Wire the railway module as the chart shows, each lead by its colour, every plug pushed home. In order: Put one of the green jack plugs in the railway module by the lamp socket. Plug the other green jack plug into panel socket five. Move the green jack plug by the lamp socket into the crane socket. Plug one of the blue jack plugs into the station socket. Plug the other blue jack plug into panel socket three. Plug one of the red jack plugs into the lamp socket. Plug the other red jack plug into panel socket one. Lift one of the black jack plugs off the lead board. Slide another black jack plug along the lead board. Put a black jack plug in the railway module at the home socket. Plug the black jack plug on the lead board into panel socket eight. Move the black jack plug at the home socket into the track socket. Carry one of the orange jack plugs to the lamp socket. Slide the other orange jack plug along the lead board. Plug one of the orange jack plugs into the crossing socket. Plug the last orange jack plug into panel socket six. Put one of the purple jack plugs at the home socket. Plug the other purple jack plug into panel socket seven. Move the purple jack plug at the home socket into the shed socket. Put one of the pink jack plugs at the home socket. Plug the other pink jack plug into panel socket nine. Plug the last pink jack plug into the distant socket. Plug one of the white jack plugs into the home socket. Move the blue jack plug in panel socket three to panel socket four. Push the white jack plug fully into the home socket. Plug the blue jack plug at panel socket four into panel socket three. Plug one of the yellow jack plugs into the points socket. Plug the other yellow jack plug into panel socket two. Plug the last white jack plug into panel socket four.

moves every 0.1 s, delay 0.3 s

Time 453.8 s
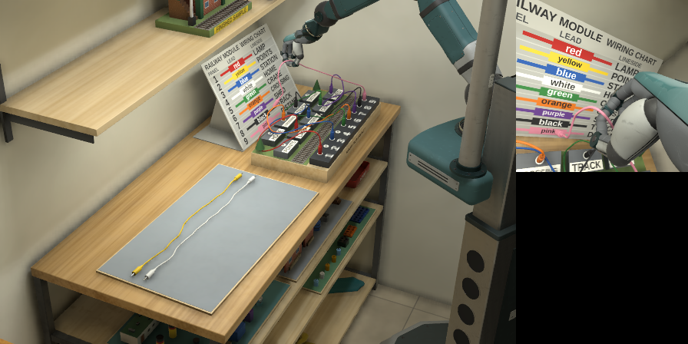C531 R529759839485598491448500586000t517541607i520552608m506544568e610666765

hold
hold
hold
hold
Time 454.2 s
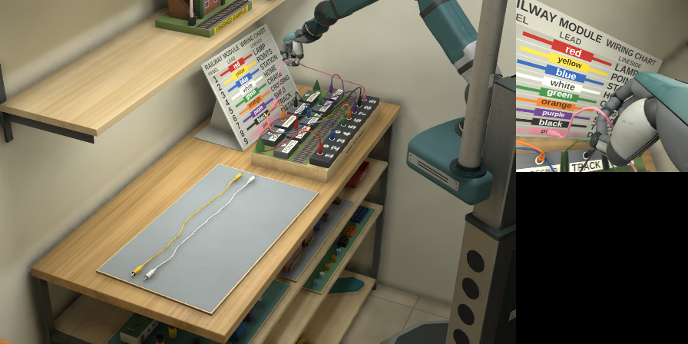C531 R529759839485598491448500586000t517541607i520552608m506544568e610666765

hold
hold
hold
hold
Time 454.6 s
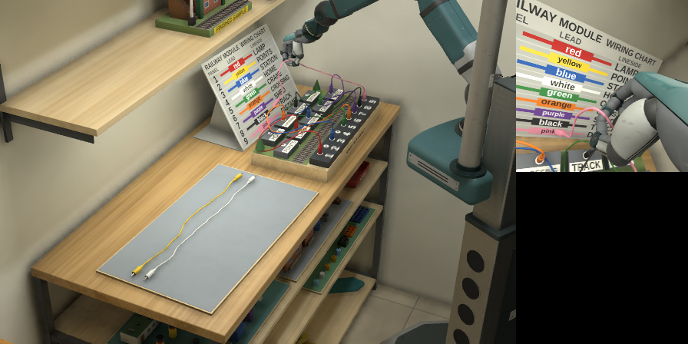C531 R529759839485598491448500586000t517541607i520552608m506544568e610666765

hold
hold
hold
hold
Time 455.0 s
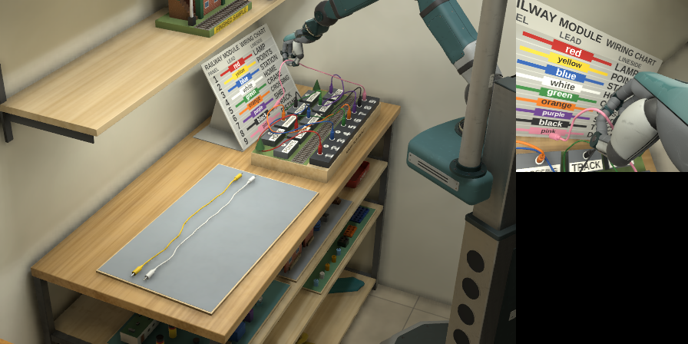C531 R529759839485598491448500586000t517541607i520552608m506544568e610666765

hold
R506491501
R513482502500501500500
R517477503500502500500
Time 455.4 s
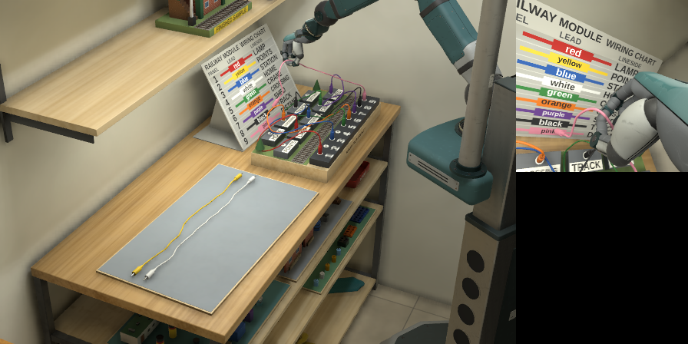C531 R529759839485598491448500586000t517541607i520552608m506544568e610666765

R518477503500502500500
R519477503501501499500
R522476503501500498500
R526473504501499497500
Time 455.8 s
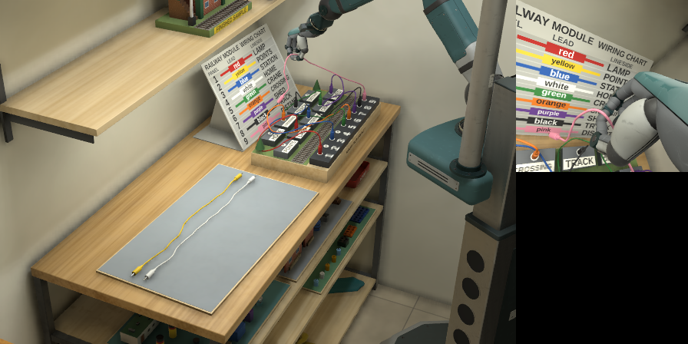C531 R535750840485598492451500587000t517541607i520552608m506544568e615661762

R530472504502499496500
R532472504502498496500
R533474503503498495500
R535477503503497494500
